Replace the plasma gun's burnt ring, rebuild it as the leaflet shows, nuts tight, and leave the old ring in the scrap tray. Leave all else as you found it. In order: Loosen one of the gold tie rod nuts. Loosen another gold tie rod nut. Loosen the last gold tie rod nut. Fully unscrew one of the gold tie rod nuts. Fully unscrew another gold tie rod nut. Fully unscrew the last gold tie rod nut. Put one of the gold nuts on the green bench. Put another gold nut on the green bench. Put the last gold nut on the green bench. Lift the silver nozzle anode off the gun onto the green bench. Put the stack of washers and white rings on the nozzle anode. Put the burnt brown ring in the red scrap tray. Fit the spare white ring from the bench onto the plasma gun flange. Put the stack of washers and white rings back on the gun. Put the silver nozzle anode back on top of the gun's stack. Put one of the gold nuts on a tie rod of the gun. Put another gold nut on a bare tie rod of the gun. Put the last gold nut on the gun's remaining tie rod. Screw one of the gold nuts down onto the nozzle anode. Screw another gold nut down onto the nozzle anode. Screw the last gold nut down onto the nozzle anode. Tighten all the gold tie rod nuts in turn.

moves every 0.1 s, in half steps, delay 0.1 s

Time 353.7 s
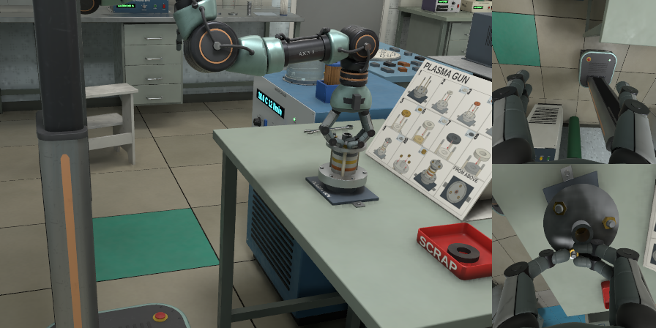C522 R562609552500600500599500513002t500487629i512507630m488506630e486552528 L459583680500600500534500406126t500575645i512426647m488426647e382545682

R496504500499546502500t500514491i500488493m500488493
R496504500501568503500
R496504500502576501500
R496504500500578500500
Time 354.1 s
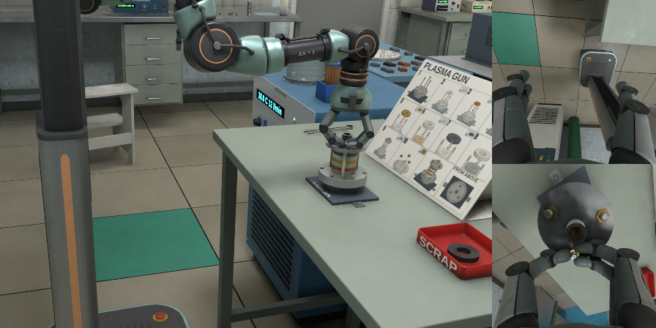C522 R562609552500600500597500477002t500488629i512507630m488507630e486552528 L459583680500600500534500406126t500575645i512426647m488426647e383545682

R496504500499578502500
R497504501501578503500
R497504501502576501500
R497504501500558500500
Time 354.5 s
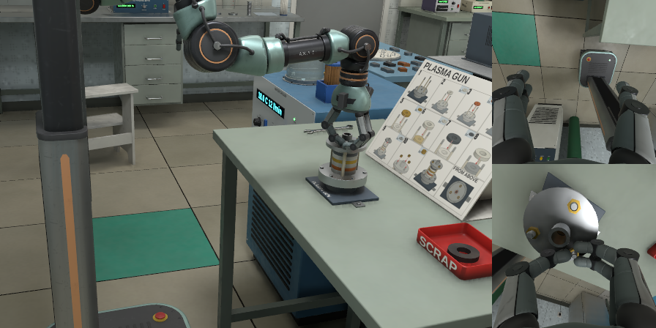C522 R562609552500600500570500428002t500488629i512507630m488507630e486552528 L459583680500600500534500406126t500575645i512426647m488426647e383545681

R497504501500530500500
hold
hold
Rt500511494i500491495m500491495
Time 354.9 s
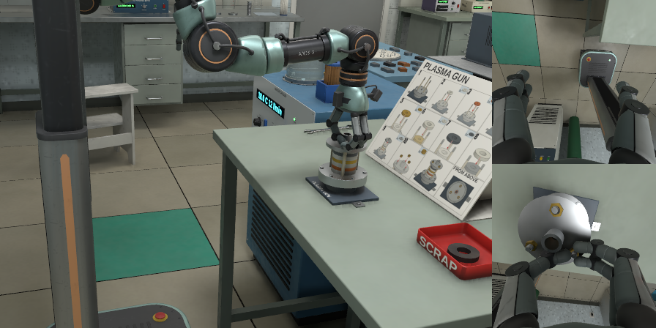C522 R562609552500600500554500416002t500488629i512507630m488507630e486552528 L459583680500600500534500406126t500575645i512426647m488426647e383545681

Rt500504498i500497498m500497498
Rt500499500i500501500m500501500
Rt500498500i500502500m500502500
Rt500496500i500504500m500504500
R497502501t500495500i500505500m500505500
Rt500494501i500508501m500508501
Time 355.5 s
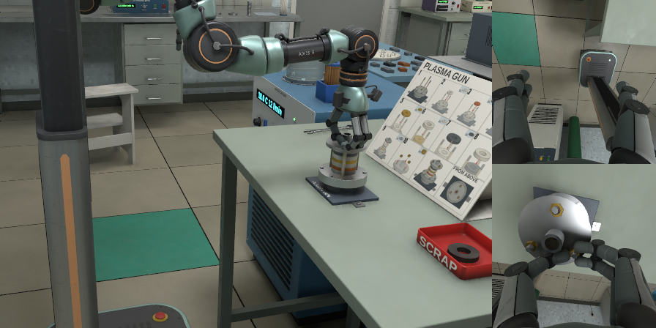C522 R562610552500600500554500416006t500486628i512509629m488508629e486552528 L459583680500600500534500406126t500575645i512426647m488426647e383545681

Ri500508502m500509502
Rt500496502i500508502m500508502
Rt500497502i500506502m500506502
R496502498500498500500
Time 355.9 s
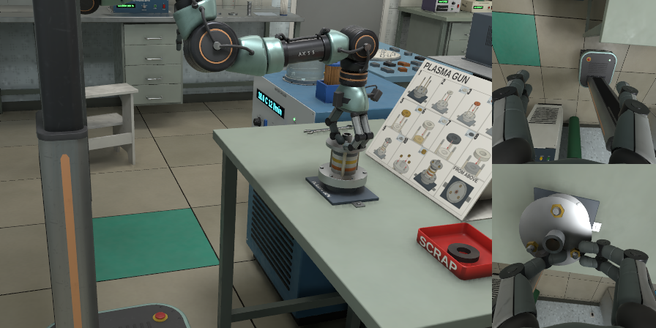C522 R562610552500600500554500416017t500482628i512515630m488515630e486552528 L459583680500600500534500406126t500575645i512426647m488426647e383545682

R496500498499478502500t500500501m500503501
R497498496499454502500t500504500i500499500m500499500
R497496496502430501500t500508497i500495498m500495498
R496494498502412501500t500511495i500491496m500491496
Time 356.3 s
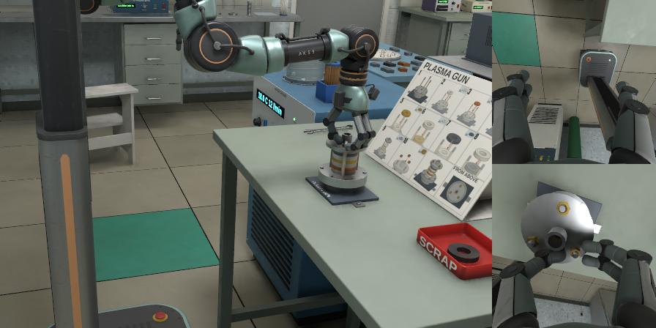C522 R562609552500600500567500426020t500481629i512518631m488518631e486552528 L459583680500600500534500406126t500575645i512426647m488426647e383545682

R496496498500402500500t500510495i500491496m500491496
R498502499501406498500t500506497i500495498m500495498
R500504496501422498500t500494503i500504503m500504503
R502504496500440500500t500492504i500506504m500507504
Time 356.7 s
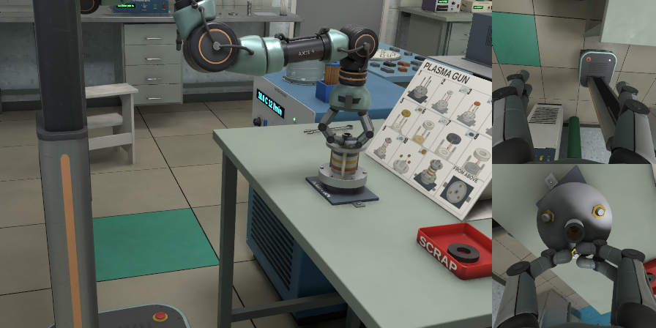C522 R561609552500600501600500492003t500490626i512510627m488509627e486552528 L459583680500600500534500406126t500575645i512426647m488426647e383545682

R501504498500468500500i500506504m500509505
R500502500t500497502i500505503m500504502
hold
hold
